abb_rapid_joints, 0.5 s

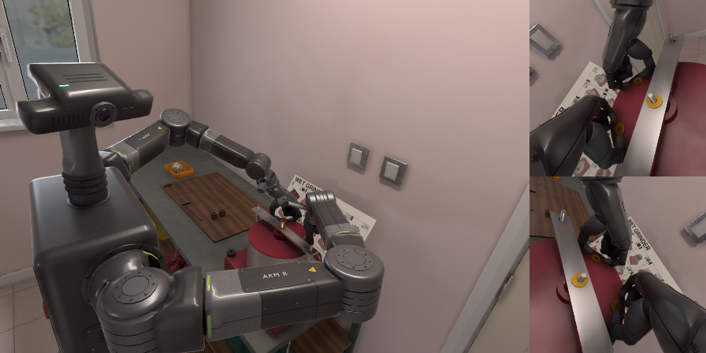R joints 93 27 -97 84 81 -49 20, 566 -35 233, 0 0 -100, 75 66 0, 15, tips 17 26 106, 17 68 108, 6 44 74, -10 40 66, -21 39 59. L joints 107 30 -118 88 93 -36 21, 561 80 233, 0 0 -100, -78 63 0, 15, tips 17 -26 106, 17 -68 108, 6 -44 74, -10 -40 66, -21 -39 60. Torso joints 381. Base. Camera -46 -549 812, 56 71 -43, 80 -59 8
T_ROB_R: MoveAbsJ [93.2,27.2,-97.1,83.8,81.4,-49.1,20.2], vmax, fine, tool0;
T_ROB_R: g_MoveTo 14.5;
T_ROB_R: Set_thumb [16.9,26.2,106.5];
T_ROB_R: Set_index [17.1,67.8,107.8];
T_ROB_R: Set_middle [6.4,43.6,74.4];
T_ROB_R: Set_ring [-9.9,40.2,65.7];
T_ROB_R: Set_little [-21.4,39.1,59.2];
T_ROB_L: MoveAbsJ [107.0,30.2,-118.0,88.2,93.0,-36.2,21.0], vmax, fine, tool0;
T_ROB_L: g_MoveTo 15.2;
T_ROB_L: Set_thumb [17.1,-25.8,106.3];
T_ROB_L: Set_index [17.3,-68.3,107.5];
T_ROB_L: Set_middle [5.7,-43.7,74.2];
T_ROB_L: Set_ring [-9.9,-40.0,65.7];
T_ROB_L: Set_little [-21.4,-38.9,60.1];
Set_torso [381.0];
Set_base [0.0,0.0,0.0];

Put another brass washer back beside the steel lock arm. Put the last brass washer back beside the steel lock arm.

T_ROB_R: MoveAbsJ [92.8,27.2,-97.2,83.9,81.0,-48.8,20.3], vmax, fine, tool0;
T_ROB_R: g_MoveTo 11.1;
T_ROB_R: Set_thumb [17.4,29.8,106.5];
T_ROB_R: Set_index [17.7,64.1,107.3];
T_ROB_R: Set_middle [6.4,43.7,74.6];
T_ROB_R: Set_ring [-10.2,40.5,65.7];
T_ROB_R: Set_little [-21.2,39.1,59.2];
T_ROB_L: MoveAbsJ [106.7,30.2,-118.1,88.3,92.4,-35.8,21.4], vmax, fine, tool0;
T_ROB_L: g_MoveTo 11.1;
T_ROB_L: Set_thumb [17.1,-29.8,106.3];
T_ROB_L: Set_index [17.3,-64.7,107.3];
T_ROB_L: Set_middle [5.7,-43.8,74.3];
T_ROB_L: Set_ring [-10.0,-40.0,65.9];
T_ROB_L: Set_little [-21.0,-38.2,59.6];
Set_base [0.0,-0.1,0.0];
